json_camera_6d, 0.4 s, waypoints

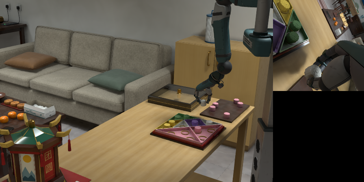R 370 55 2074, 13 85 50, -94 -5 34, 26, tips 16 26 124, 21 67 126, 4 67 126. Base. Camera 834, 1 -94 -33
{"arm": {"position": [0.370, 0.055, 2.074], "rotation": [-0.315, 0.517, -0.796, -0.940, -0.055, 0.337], "gripper": 0.026, "thumb": [0.016, 0.026, 0.124], "index": [0.021, 0.067, 0.126], "middle": [0.004, 0.067, 0.126]}, "base": [0.000, 0.000, 0.000]}

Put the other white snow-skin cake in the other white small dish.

{"arm": {"position": [0.271, 0.097, 1.972], "rotation": [0.126, 0.582, -0.804, -0.989, 0.137, -0.055], "gripper": 0.024, "thumb": [0.016, 0.027, 0.124], "index": [0.021, 0.066, 0.125], "middle": [0.004, 0.067, 0.126]}, "base": [0.000, 0.000, 0.000]}
